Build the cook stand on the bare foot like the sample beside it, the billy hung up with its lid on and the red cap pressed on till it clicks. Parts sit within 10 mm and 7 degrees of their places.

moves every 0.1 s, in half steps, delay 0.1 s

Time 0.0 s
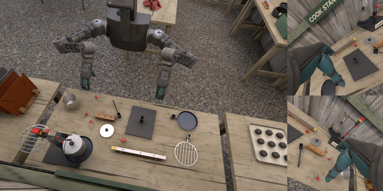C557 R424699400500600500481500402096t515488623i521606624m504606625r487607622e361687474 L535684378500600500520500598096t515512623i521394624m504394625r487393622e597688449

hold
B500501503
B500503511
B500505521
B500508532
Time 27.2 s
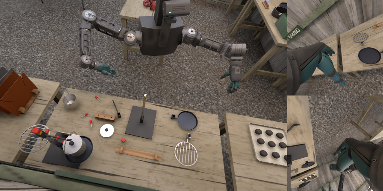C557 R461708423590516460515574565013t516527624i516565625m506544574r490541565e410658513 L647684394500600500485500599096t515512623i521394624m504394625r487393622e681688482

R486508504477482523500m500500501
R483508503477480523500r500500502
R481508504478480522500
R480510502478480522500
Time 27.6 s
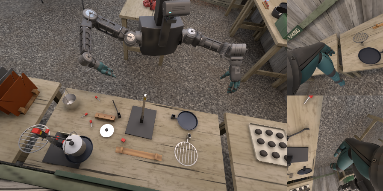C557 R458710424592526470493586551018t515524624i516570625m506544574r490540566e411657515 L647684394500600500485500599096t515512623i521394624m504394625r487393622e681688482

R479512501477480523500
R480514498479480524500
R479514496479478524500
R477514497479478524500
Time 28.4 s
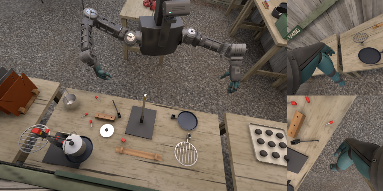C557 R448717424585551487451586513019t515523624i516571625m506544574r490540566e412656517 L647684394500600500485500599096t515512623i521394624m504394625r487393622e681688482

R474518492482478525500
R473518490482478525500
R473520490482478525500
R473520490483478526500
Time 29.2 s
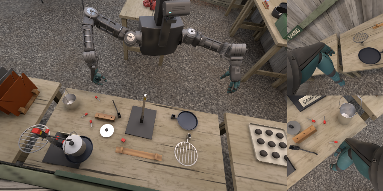C557 R435727420563578497425560472019t515523624i516571625m506544574r490540566e412655517 L647684394500600500485500599096t515512623i521394624m504394625r487393622e681688482

R473518486486478527500
R475518485486478527500
R475518485487478529500
R474516483487478529500
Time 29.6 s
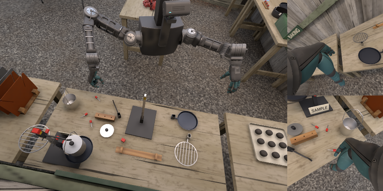C557 R429731417546589498421540453019t515523624i516571625m506544574r490540566e413654516 L647684394500600500485500599096t515512623i521394624m504394625r487393622e681688482

R474516483487478529500
R475518485487478529500
R475520485487480529500
R475532485487480529500
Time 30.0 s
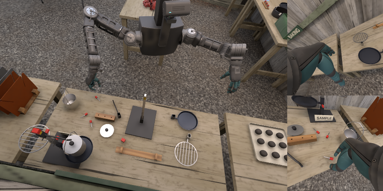C557 R422735413526596495424517437019t515523624i516571625m506544574r490540566e413653515 L647684394500600500485500599096t515512623i521394624m504394625r487393622e681688482

R477548486489482525500e490518483
R488564488492486519500
R495574491495492510500
R498566497
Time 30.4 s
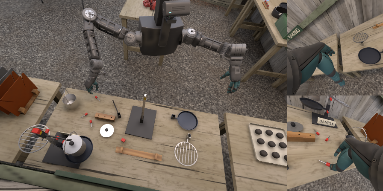C557 R418747410511599491431501428019t515523624i516571625m506544574r490540566e410658510 L647684394500600500485500599096t515512623i521394624m504394625r487393622e681688482

R499548498
R500526500
hold
hold
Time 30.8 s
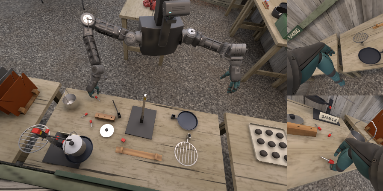C557 R418755410511599490431500428019t515523624i516571625m506544574r490540566e408661507 L647684394500600500485500599096t515512623i521394624m504394625r487393622e681688482

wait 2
R500500500
R500504500501500502500
R502510499
R501512497
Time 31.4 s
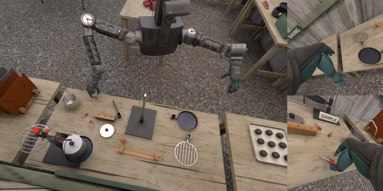C557 R418756410510599490431500428019t515523624i516571625m506544574r490540566e408661506 L647684394500600500485500599096t515512623i521394624m504394625r487393622e681688482

R501512497
R502512499500498500500
R502512499
R500510500
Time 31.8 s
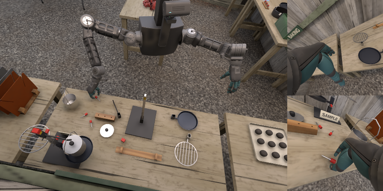C557 R418759409510599490432500427019t515523624i516571625m506544574r490540566e408663505 L647684394500600500485500599096t515512623i521394624m504394625r487393622e681688482

R500510500
R500510500
R500510500
R500510500
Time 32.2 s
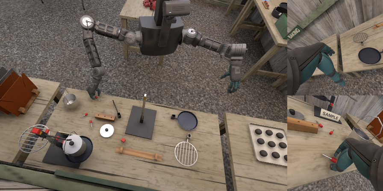C557 R418761409510599490432500427019t515523624i516571625m506544574r490540566e407664504 L647684394500600500485500599096t515512623i521394624m504394625r487393622e681688482

R500508500
R500500500
Rt500505499i500496499r500500499
Rt501510498i501491498m500500497r500500497
Rt501512498i501488498
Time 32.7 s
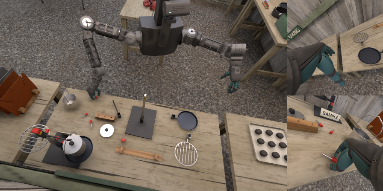C557 R418761409510599490431500427016t515525624i516568625m506544574r490540566e407664504 L647684394500600500485500599096t515512623i521394624m504394625r487393622e681688482

Rt501509498i501491498m500500497r500500497
Rt500505499m500500497r500500497
Ri500497500m500500497
Rt499500501i499500501m500500497r500500497
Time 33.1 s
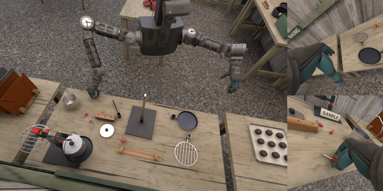C557 R418761409510599490431500427004t516533622i517560623m506544569r490540561e407664504 L647684394500600500485500599096t515512623i521394624m504394625r487393622e681688482

Rt499499501i499501501m500500497
Rt500500501i500499500r500501498
Rt500502500i500498500
Rr500501500
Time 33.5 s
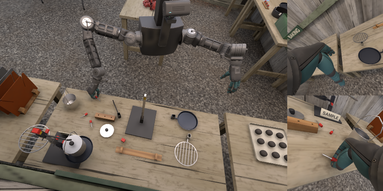C557 R418761409510599490431500427006t515532624i516561625m506544566r490541559e407664504 L647684394500600500485500599096t515512623i521394624m504394625r487393622e681688482

Rt500503500m500500501
R500500500i500497499
R503480498
R509454495500498500500t500503499i500496499
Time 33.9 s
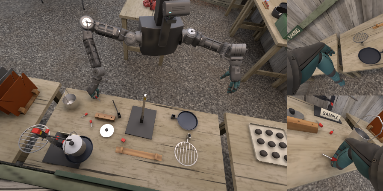C557 R418761409510599491431500427005t515533624i516561625m507544567r490542559e407663504 L647684394500600500485500599096t515512623i521394624m504394625r487393622e681688482

R529444478500492500500
R552448462500488500500
R572462450502484499500
R583474443500480500500
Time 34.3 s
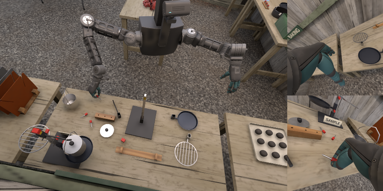C557 R426750403510599491436500423004t515533624i516560625m507544567r490542559e407664502 L647684394500600500485500599096t515512623i521394624m504394625r487393622e681688482

R587480439500480500500
R587480439500480500500
R586480441499478498500
R588480440499478498500
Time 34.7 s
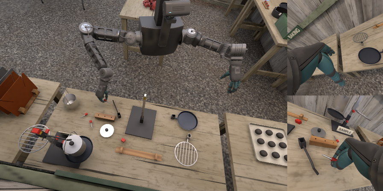C557 R445745391511599494449500414004t515533624i516560625m507544567r490542559e405676489 L647684394500600500485500599096t515512623i521394624m504394625r487393622e681688482

R587482439500480500500
R587482439500480500500
R588480440500480500500
R586480441499480498500
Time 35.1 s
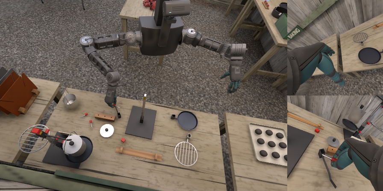C557 R464741378513599496463501407004t515533624i516560625m507544567r490542559e410694471 L647684394500600500485500599096t515512623i521394624m504394625r487393622e681688482

R587482443497480499500e545556419
R585484444498480501500
R582492453500486500500
R575506466500492500500
